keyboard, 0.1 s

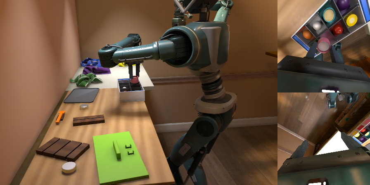R 259 171 1630, 0 100 0, -57 0 -82, 110. L -33 358 1367, -1 100 0, 69 1 72, 43. Base. Camera 1332, -1 32 95, 100 2 0

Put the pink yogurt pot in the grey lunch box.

L> d1 f5 w2 x2
